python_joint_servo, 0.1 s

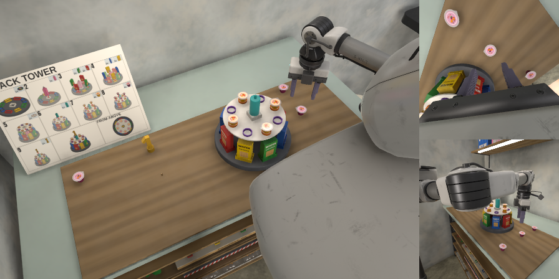R joints 84 97 -86 104 -82 93 61, 660 -254 124, -1 1 -100, -65 -76 0, 54. Torso joints 603. Base. Camera 82 297 862, 58 -22 -78, -42 -91 -6
arm.servo_j([1.463, 1.687, -1.497, 1.821, -1.430, 1.616, 1.067])
arm.gripper.move(0.054)
torso.move(0.603)
base.move(0.000, 0.000, 0.000)

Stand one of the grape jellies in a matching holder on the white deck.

arm.servo_j([1.458, 1.638, -1.565, 1.785, -1.502, 1.562, 1.029])
